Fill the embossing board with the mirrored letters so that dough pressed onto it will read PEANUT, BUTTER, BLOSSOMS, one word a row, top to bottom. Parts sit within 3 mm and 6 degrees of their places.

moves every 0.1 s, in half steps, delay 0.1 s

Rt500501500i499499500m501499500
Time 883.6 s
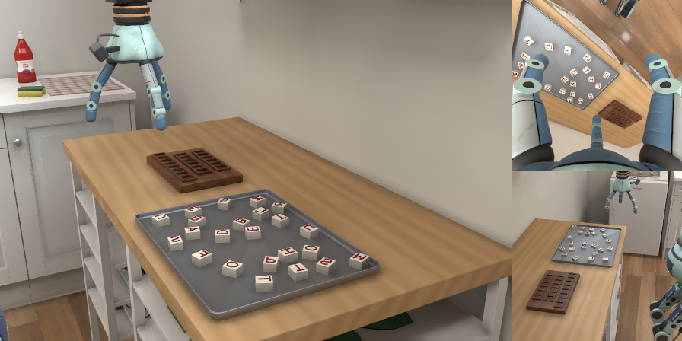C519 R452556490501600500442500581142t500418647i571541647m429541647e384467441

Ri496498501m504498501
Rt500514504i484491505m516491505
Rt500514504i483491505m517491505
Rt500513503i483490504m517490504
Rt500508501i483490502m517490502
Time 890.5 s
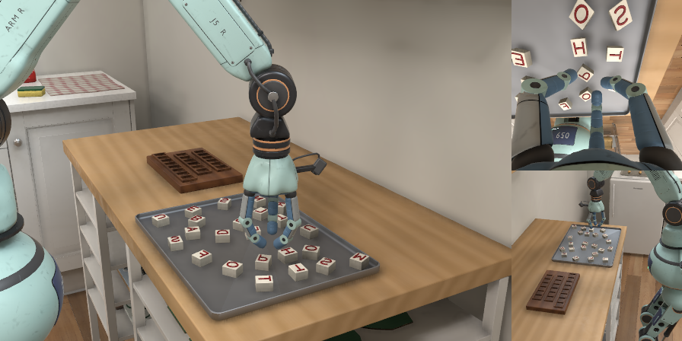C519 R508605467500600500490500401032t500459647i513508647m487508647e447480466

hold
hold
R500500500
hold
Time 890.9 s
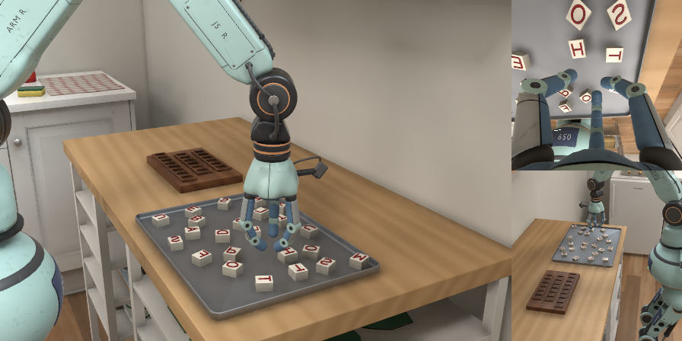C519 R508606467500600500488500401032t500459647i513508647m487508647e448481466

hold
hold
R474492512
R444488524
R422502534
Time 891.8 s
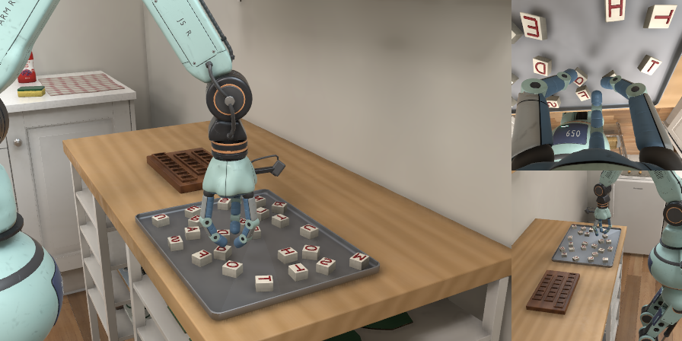C519 R489610476500600500489500401032t500459647i513508647m487508647e440475470

R494510502
R500504500
R500502500
hold
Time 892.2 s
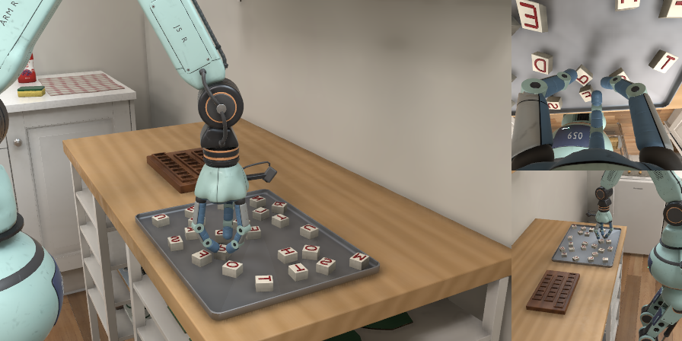C519 R487612476500600500489500401032t500459647i513508647m487508647e440476470

hold
hold
R501498502500486500500
R500496504500472500500
R502498506500458500500
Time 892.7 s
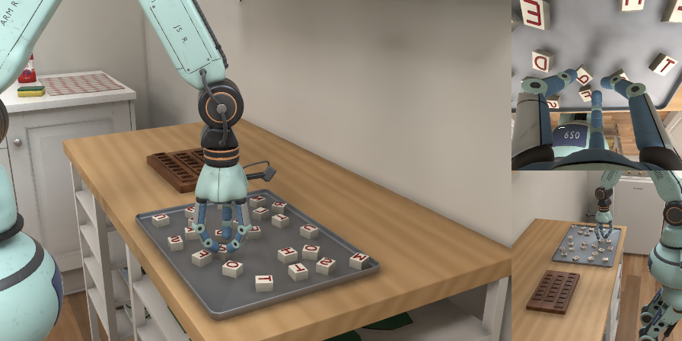C519 R487611477500600500499500400032t500459647i513508647m487508647e440476471

R502500506500444500500
R500500507500434500500
R501500509500428500500
R501500509500424500500
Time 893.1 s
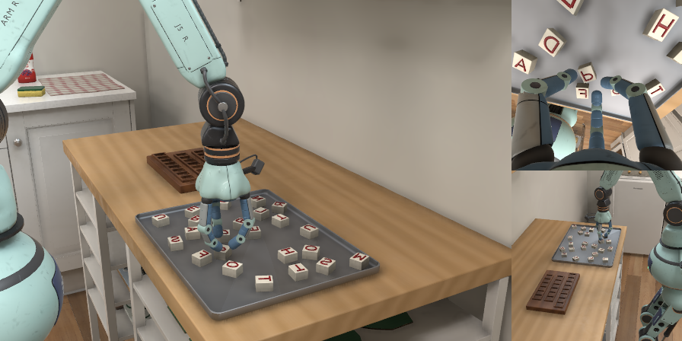C519 R488611479500600500546499411032t500459647i513508647m487508647e440476471

R501500509501426502500
R501500509501426502500
R501500509502424499500
R499500510502426499500
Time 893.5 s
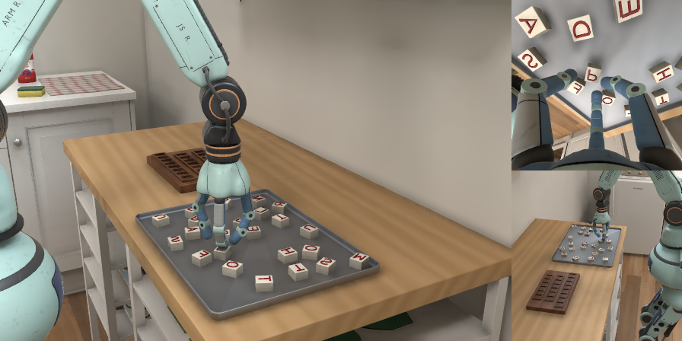C519 R488611481500600500587500451032t500459647i513508647m487508647e440476472

R499500510500426500500
R501502509500424500500
R501502509500424500500
R501500509500424500500
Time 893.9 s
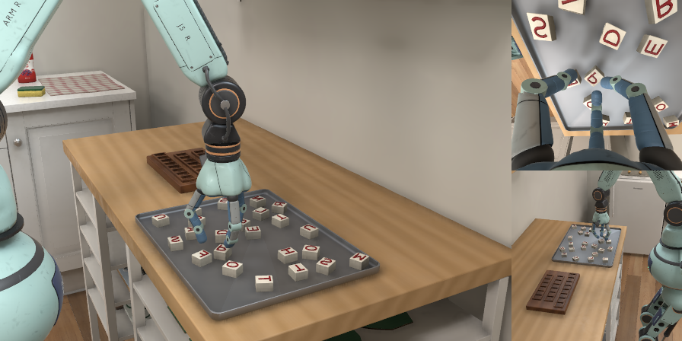C519 R488612483500600500600500507032t500459647i513508647m487508647e440476473

R501500509500426500500
R501500509501426502500
R501500509501424502500
R501502509500428500500
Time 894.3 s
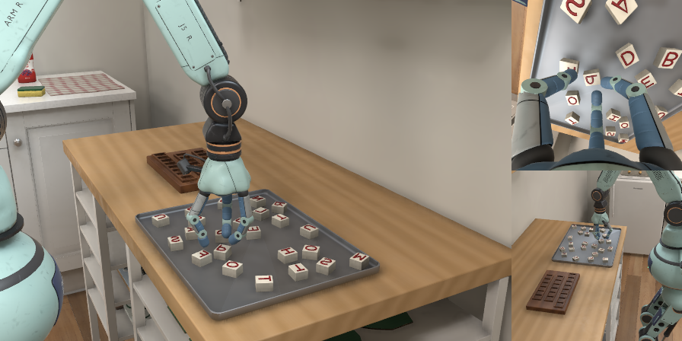C519 R488612484500600500584500555032t500459647i513508647m487508647e441476474

R501502509500430500500
R500500507500440500500
R500500504500454500500
R500500504500468500500
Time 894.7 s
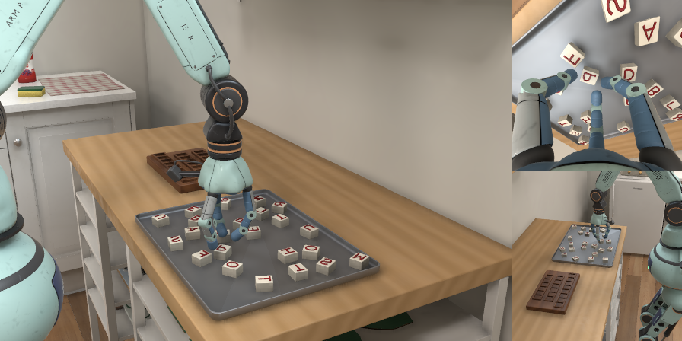C519 R488612486500600500548500588032t500459647i513508647m487508647e441477475

R500500504500480500500
hold
hold
hold
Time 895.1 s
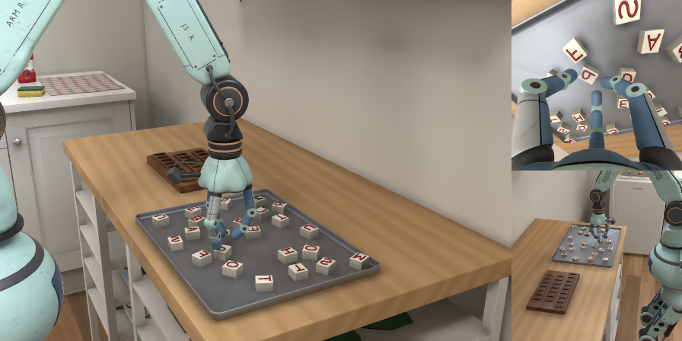C519 R488612487500600500537500593032t500459647i513508647m487508647e441477475

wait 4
R499510498
R499518498
R502520499
R500518500
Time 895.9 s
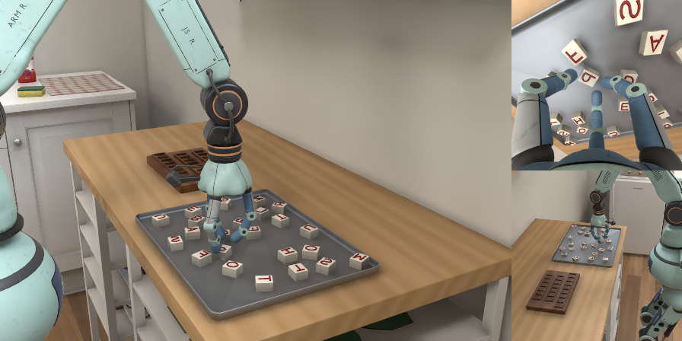C519 R488614486500600500537500593032t500459647i513508647m487508647e443478476

R500516500
R500510500
R500504500
hold
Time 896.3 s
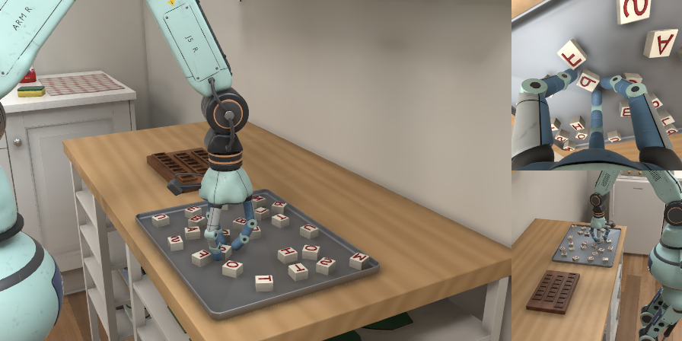C519 R488617486500600500537500593032t500459647i513508647m487508647e445480476

hold
Rt500507499i497499500m503499500
hold
Ri497498500m503498500
Rt500502500i497498500m503498500
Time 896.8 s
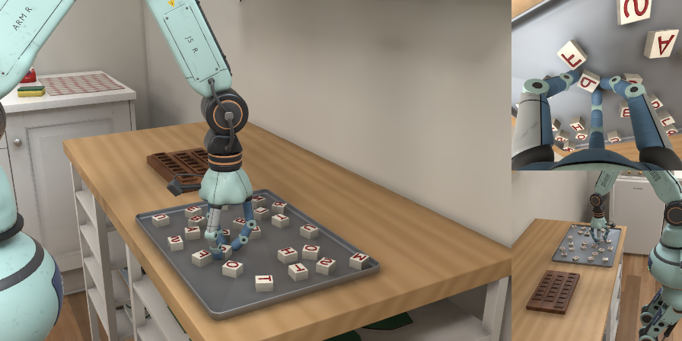C519 R488617486500600500537500593026t500464646i511507647m489507647e445480476

Rt500503501
Rt500505500i497497499m502497499
Rt500506500i497496499m503496499
Rt500507498i496496498m503495498
Rt500506498i496495497m504495498
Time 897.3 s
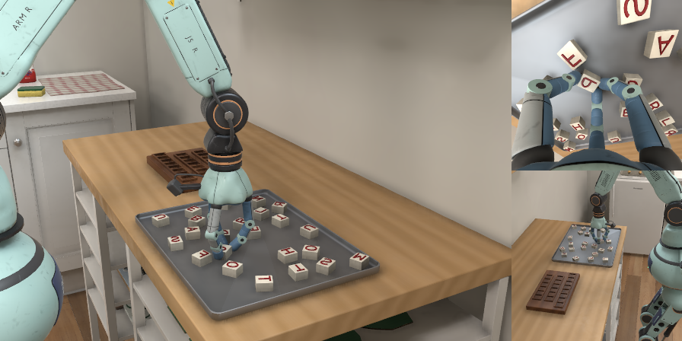C519 R488617486500600500537500593022t500466648i509506648m490506648e445480476

Rt500504498m504495497
hold
hold
R500486500
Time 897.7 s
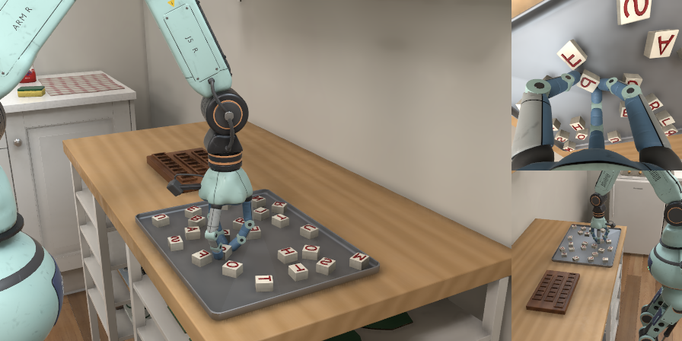C519 R488617486500600500537500593021t500464647i508505647m491505647e445480476

R499470503500498500500
R497456521502486499500
R494452542500472500500
R493456566500456500500
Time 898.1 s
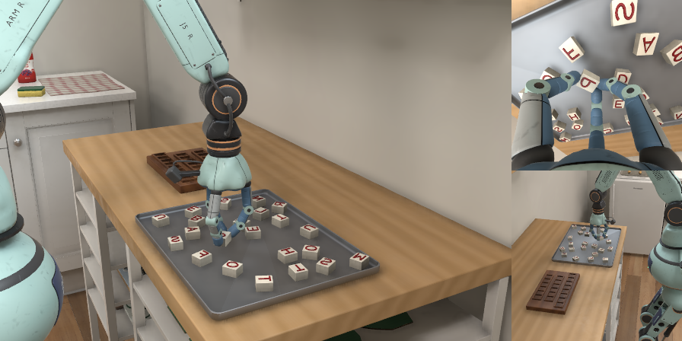C519 R488610490501600500530500596021t500464647i508505647m491505647e440476476

R492464586501440502500
R489480605501428502500
R487494613500424500500
R485500617500422500500
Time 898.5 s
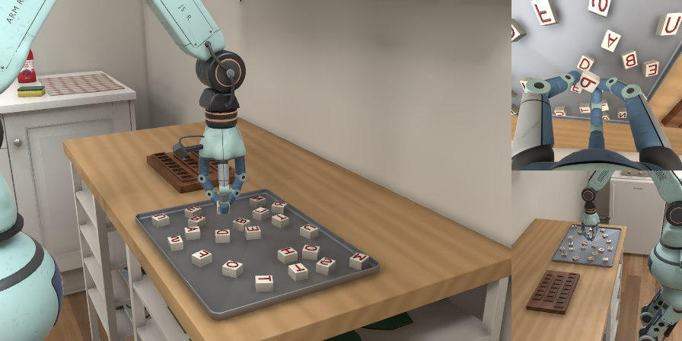C519 R485603513500600499475501597021t500464647i508505647m491505647e434475485

R484500620503420501500
R487500620503420501500
R488502617501420502500
R486502619501420502500
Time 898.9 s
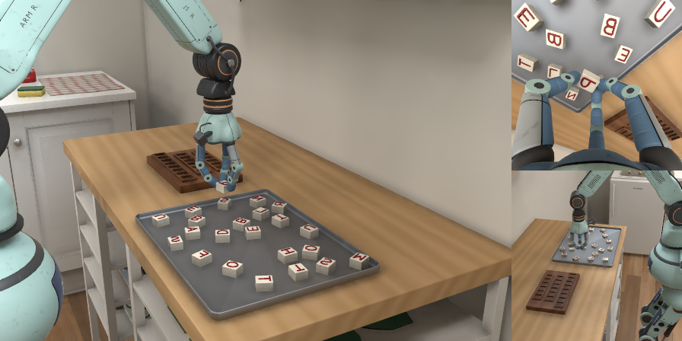C519 R482603536500600499429501570021t500464647i508505647m491505647e434479494

R486500619503422501500
R487500616503422501500
R487502616503420501500
R487504616503422501500
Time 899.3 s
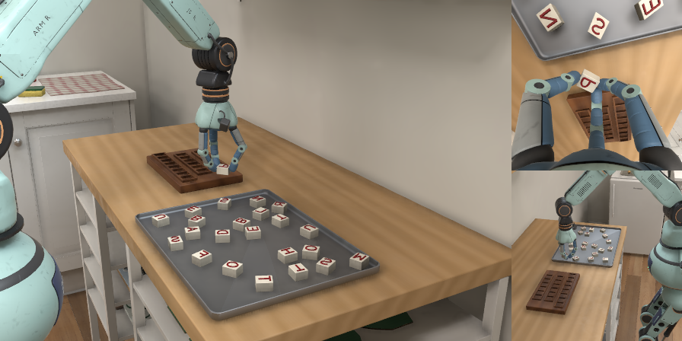C519 R478603563500600499401500516021t500464647i508505647m491505647e435487508

R488504610503426501500
R490506592503438501500
R492508572502452499500
R495504548502468499500
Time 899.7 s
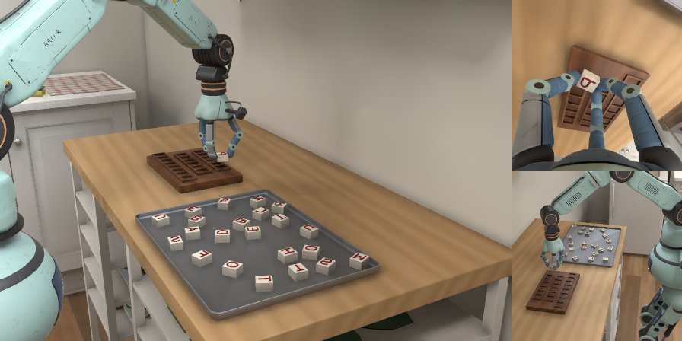C519 R475605587500600499408500461021t500464647i508505647m491505647e434500523

R497502528503480501500
R499504513503490501500
R500506504
hold
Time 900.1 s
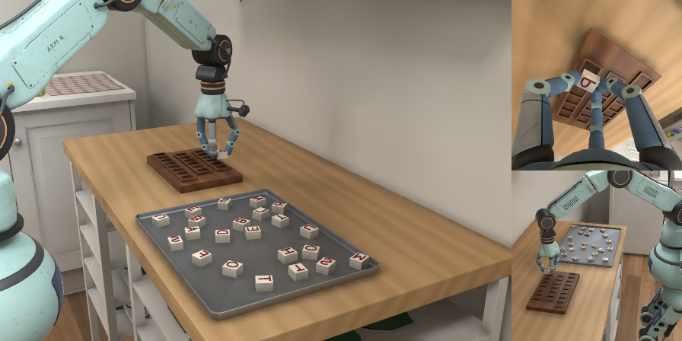C519 R475606591500600500412500452021t500464647i508505647m491505647e434503525

R500502500
hold
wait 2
R503502493
R503506491
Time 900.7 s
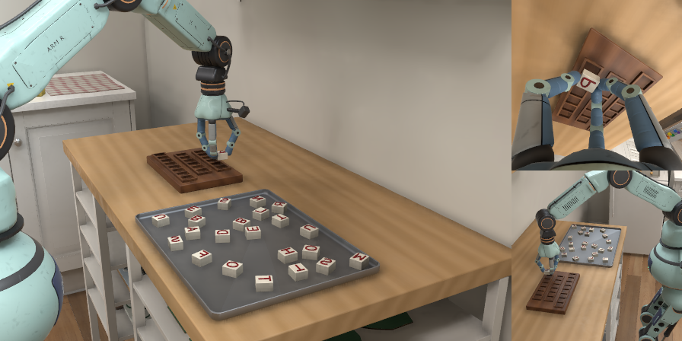C519 R475606591500600500412500453021t500464647i508505647m491505647e434503525

R503512493
R502516499
R500518500
R500518500
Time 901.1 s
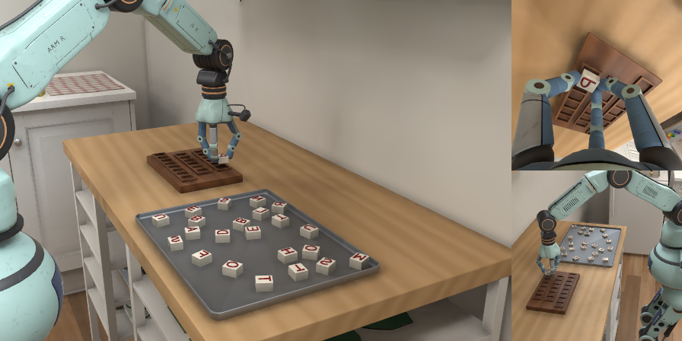C519 R476608590500600500412500453021t500464647i508505647m491505647e435504525

R500514500
R500510500
R500506500
hold
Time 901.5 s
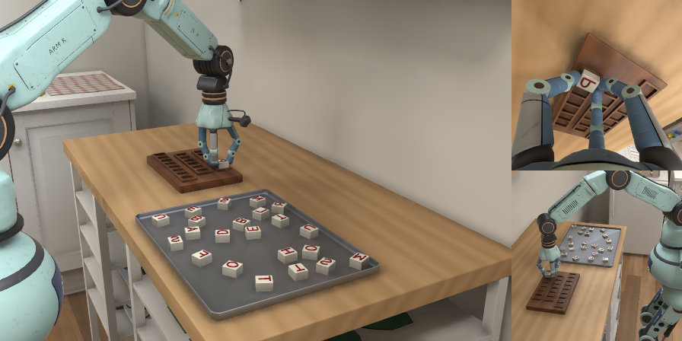C519 R476612590500600501412500453021t500465647i508505646m491505647e435505525

R500502500
hold
Rt500494500i503501500m497501500
hold
